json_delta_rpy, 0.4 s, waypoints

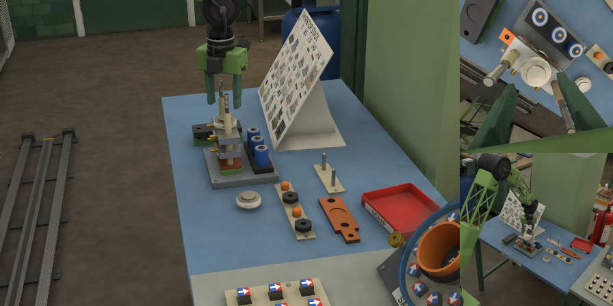R 771 19 181, 0 0 -100, 80 -60 0, 60. Base. Camera 592 -1401 793, 11 88 -46, 99 -16 -5

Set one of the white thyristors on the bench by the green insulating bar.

{"arm": {"position": {"x": -0.8, "y": 0.7, "z": -53.6}, "rotation": {"roll": 0.0, "pitch": 0.1, "yaw": 0.0}, "grip": 0.65}}
